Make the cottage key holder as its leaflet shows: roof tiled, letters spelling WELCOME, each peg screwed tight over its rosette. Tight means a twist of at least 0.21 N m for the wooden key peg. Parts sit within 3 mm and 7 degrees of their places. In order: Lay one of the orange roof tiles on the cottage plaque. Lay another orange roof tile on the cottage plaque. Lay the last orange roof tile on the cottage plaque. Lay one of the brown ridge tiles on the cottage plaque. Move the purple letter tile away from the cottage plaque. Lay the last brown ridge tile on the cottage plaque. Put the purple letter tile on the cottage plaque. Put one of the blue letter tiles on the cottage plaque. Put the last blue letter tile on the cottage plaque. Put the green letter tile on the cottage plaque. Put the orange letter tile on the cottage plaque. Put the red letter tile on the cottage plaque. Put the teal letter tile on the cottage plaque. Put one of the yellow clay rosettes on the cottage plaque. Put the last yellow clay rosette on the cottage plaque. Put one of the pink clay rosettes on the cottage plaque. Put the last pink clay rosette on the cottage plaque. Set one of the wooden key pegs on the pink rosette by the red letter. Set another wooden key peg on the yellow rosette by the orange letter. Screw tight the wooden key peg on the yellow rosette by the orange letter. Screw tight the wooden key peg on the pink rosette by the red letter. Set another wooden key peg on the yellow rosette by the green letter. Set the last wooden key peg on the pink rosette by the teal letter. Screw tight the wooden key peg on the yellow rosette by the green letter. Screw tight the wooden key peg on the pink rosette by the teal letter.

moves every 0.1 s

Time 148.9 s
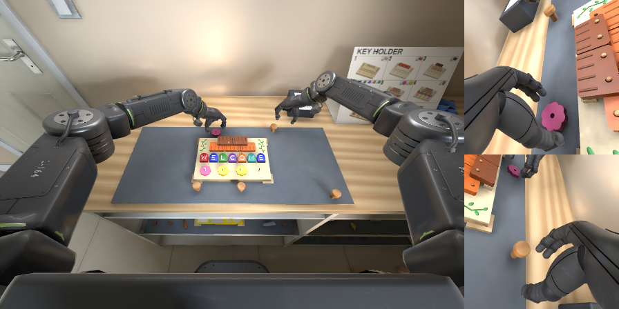C554 R557621384500600500414500550047t512509605i520569606m505569605r492534556l482532550e592561303 L486631380500600500416500445054t513494605i520428605m505427605r492466556l482467550e428564309 E500554

L500513498
L500510499
L500505499
L500501498500500500500
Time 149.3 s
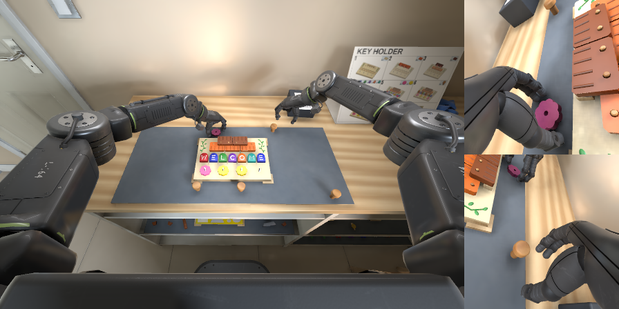C554 R557621384500600500414500550047t512509605i520569606m505569605r492534556l482532550e592561303 L486635380500600500417500444054t513494605i520428605m505427605r492466556l482467550e428566309 E500554

L500500498
hold
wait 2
Lt500495500i500506500m500506500
L499499499t500489500i500511500m500511500
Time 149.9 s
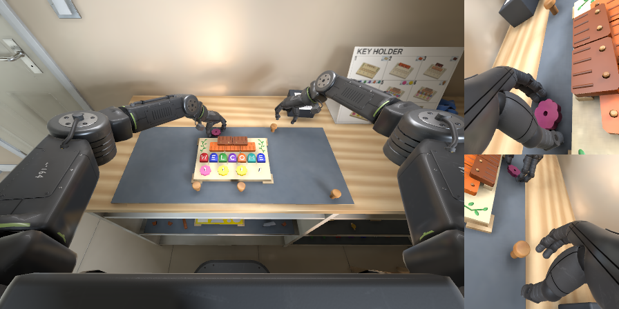C554 R557621384500600500414500551047t512509605i520569606m505569605r492534556l482532550e592561303 L486635380500600500418500443048t513491605i520431605m505430605r492466556l482467550e429566309 E500554

Lt500489500i500512500m500512500
Li500504500m500507500
Lt500493499i500503499m500503499r500500499
L499498499t501484497i499506499m500506498r500500497l500500498
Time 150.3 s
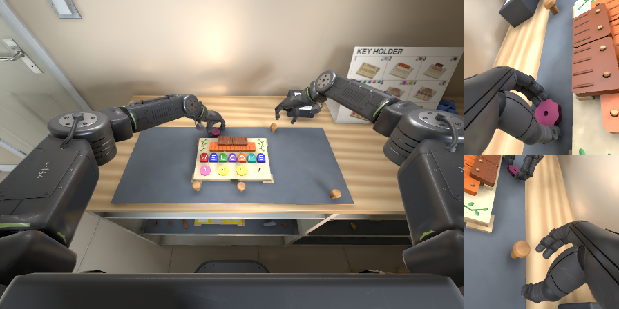C554 R557621384500600500414500550047t512509605i520569606m505569605r492534556l482532550e592561303 L486635380500600500417500444035t513485605i520438605m505437605r492466555l482467550e429566309 E500554

L499493499t502478494i499510498m499509497l501500498
L500485499
L500474498t501482496i499511498m500511497r500500498l501500498
L501467497t501486497i499510498m500510497r500500498
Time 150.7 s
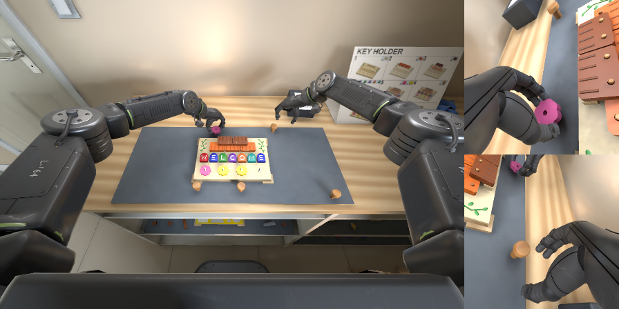C554 R557621384500600500414500550047t512509605i520569606m505569605r492534556l482532550e592561303 L486630380500600500418500443032t513483604i520438605m505438605r492466552l483467547e428564309 E500554

L507468489500499500500r500500498l500500498
L517473478500498500500i499509499m500509498r500500498l500500498
L530483463500496500500t501482495i499509498r500500498e494471501
L540491450499495500500t501479495i499510498m500510497r500500498l500500498e500467502
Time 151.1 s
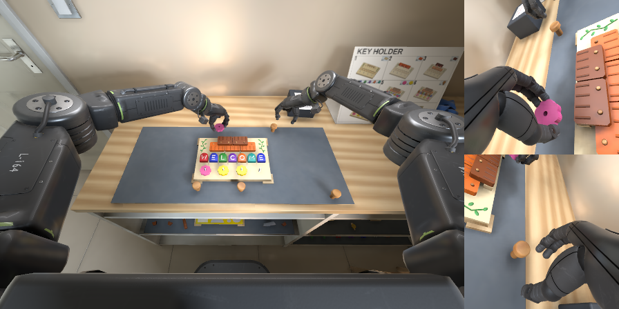C554 R557621384500600500414500550047t512509605i520569606m505569605r492534556l482532550e592561303 L492622373500600501419500441032t513484604i520439605m505438605r492466550l482467545e424556309 E500554

L547496441499494500500t502477494i499511497m500511496r500499498
L550498437499494500500l500499499
L551499436499494499500
L551499437499494499500r500499499
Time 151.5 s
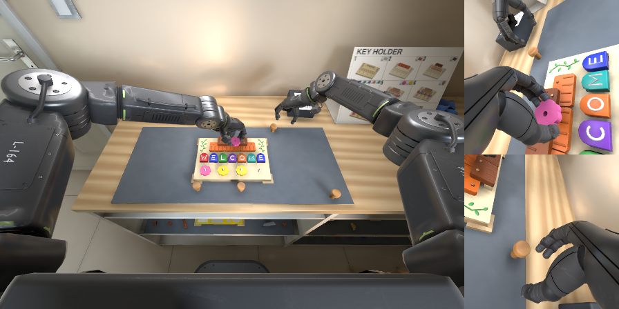C554 R557621384500600500414500550047t512509605i520569606m505569605r492534556l482532550e592561303 L508622354499600500423500436032t512484604i520440605m506439605r492465548l482466544e427547311 E500554

L550500438500494499500
L549501440500494499500
L542506447500494499500
L534510458
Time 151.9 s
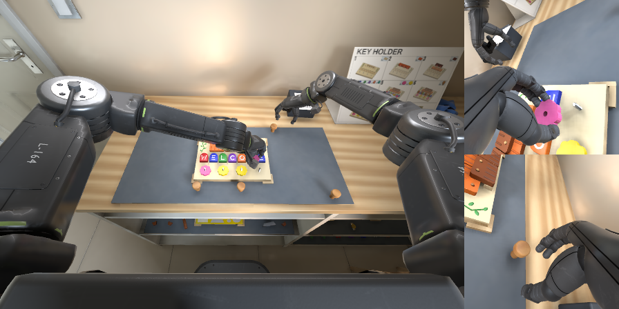C554 R557621384500600500414500550047t512509605i520569606m505569605r492534556l482532550e592561303 L524623335500600500428500431032t512484604i520440605m506439605r492465548l482466543e435551313 E500554

L521509474
hold
Lt503480495i498509498m499509497r499499499l500499499
Lt503484497i499507499m499508498
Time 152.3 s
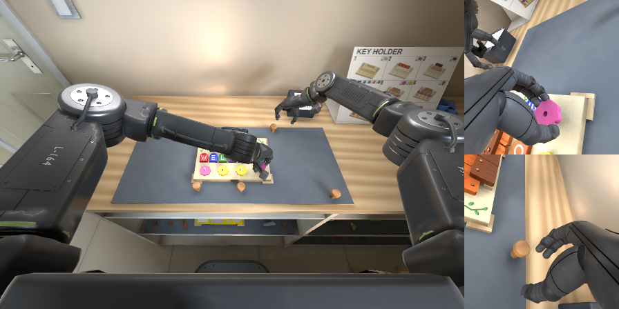C554 R557621384500600500414500551047t512509605i520569606m505569605r492534556l482532550e592561303 L528625331500600500428500430032t513484604i520440605m505439605r491464547l482465543e439555313 E500554

hold
L499499499500499500500t501483496
Li499508498
hold
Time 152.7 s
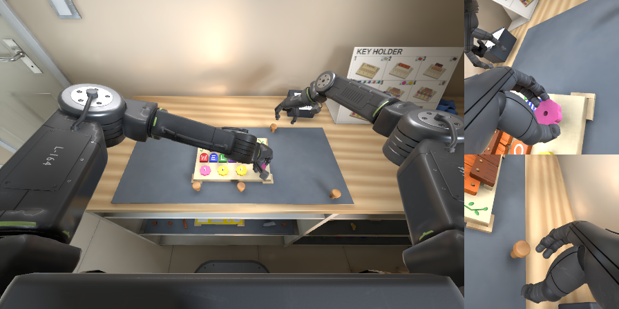C554 R557621384500600500414500550047t512509605i520569606m505569605r492534556l482532550e592561303 L527625331500600500429500430033t513484604i520439605m505438605r491464547l482465543e439555313 E500554

hold
L499501499
L499502498e502499500
L499504498
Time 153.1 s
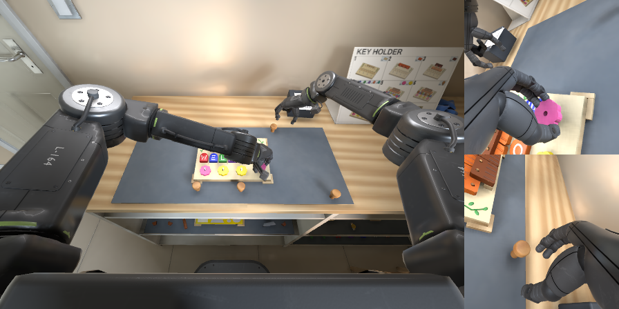C554 R557622384500600500414500550047t512509605i520569606m505569605r492534556l482532550e592561303 L528626331500600500429500430033t513484604i520439605m505438605r491464547l482465543e439555313 E500554

L499505498
L499506499
L499506499
L499506499
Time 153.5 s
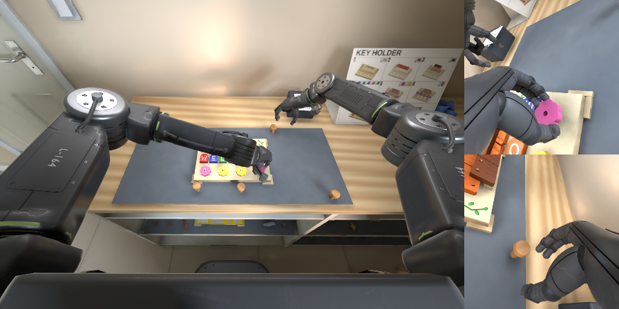C554 R557623384500600500414500550047t512509605i520569606m505569605r492534556l482532550e591561303 L527628331500600500429500430033t513484604i520439605m505438605r491464547l482465543e440557313 E500554

L499506499
L499506499
L499506499
L499506499
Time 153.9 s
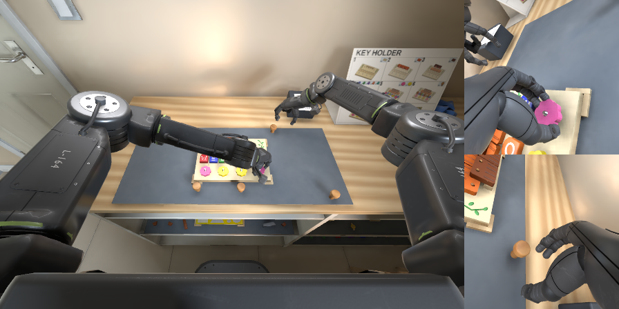C554 R557623384500600500414500550047t512509605i520569606m505569605r492534556l482532550e591561303 L527631331500600500429500430033t513484604i520439605m505438605r491464547l482465543e440558313 E500554

L499506499t500484497
L499505499
hold
hold
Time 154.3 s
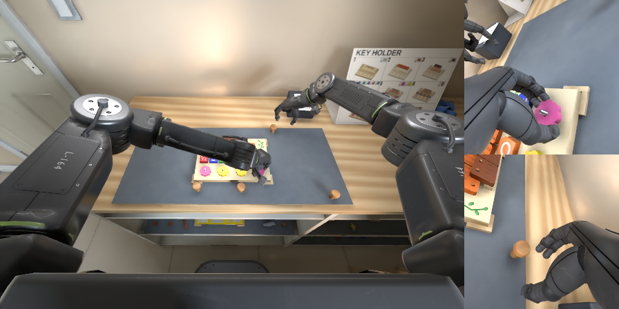C554 R557623384500600500414500551047t512509605i520569606m505569605r492534556l482532550e591561303 L527632331500600500429500430033t512484605i520439605m505438605r491464547l482465543e440560313 E500554

Lt501482496
Lt501484497
hold
Rt500503500i500497500m500497500 Lt501488498i499506499m500506498
Rt501504500i500498500m500498500r500500499 Lt500496500i500502500m500502500
Rt501511499i500495499m500495499r500500498l500501499 L499500499501499500500t500501500i500499500m500499500
Rt500502500i500498500m500499500r499500500l500501500 Lt500501500i500499500m500499500
Rt500498500i500500499r500500501 L500500498501501500500t500501500i500498500m500498500
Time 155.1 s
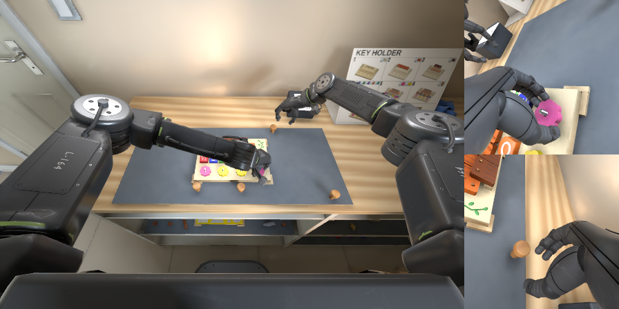C554 R557623384500600500414500550036t513516604i520565605m505565605r492534555l482533549e591561303 L527632331500600500429500429035t512486605i520438605m505437605r491464547l482465543e440560313 E500554

Ri500501500r500500501l500500501 L499500498500501500500t500502500i500498500m500498500
Ri500501500m500501500 Lt500506500i500495500m500494500r500501501l500500501
L499496499i500495500m500494500
L499491499t501506500m500494500r500502505l500501503
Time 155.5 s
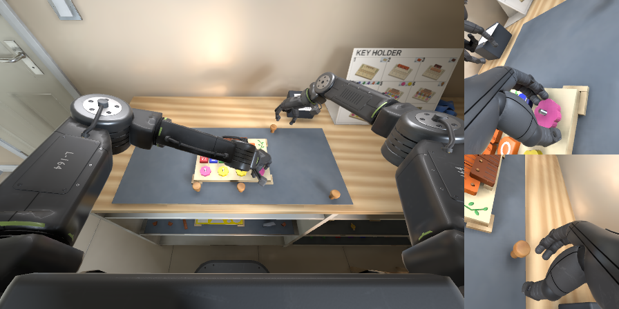C554 R557623384500600500414500550041t513513605i520566605m505566605r492534556l482533550e591561303 L527632330500600500429500430044t512490605i520433605m505432605r491465548l481465543e440560313 E500554

L500483500t501502500m500497500r500501503l501502505
L498478498t500499500m500501500r500501506
L491478491l500500503
R497499498 L482482482r500500504l500500501
